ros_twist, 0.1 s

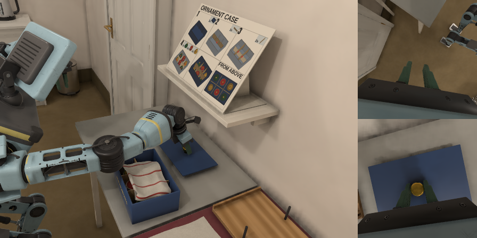R 788 -205 820, 37 0 -93, 2 -100 1, 31. L 374 371 929, 6 -5 -100, -94 -34 -4, 30. Base. Camera 251 -1065 1587, 42 74 -52, 89 -45 7

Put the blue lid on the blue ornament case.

right_twist: {linear: {x: 0.000, y: 0.001, z: 0.010}, angular: {x: 0.00, y: 0.00, z: 0.00}}
right_gripper: {position: 0.000}
left_twist: {linear: {x: 0.000, y: 0.000, z: 0.000}, angular: {x: 0.00, y: 0.00, z: 0.00}}
left_gripper: {position: 0.030}
cmd_vel: {linear: {x: 0.000, y: 0.000}, angular: {z: 0.00}}
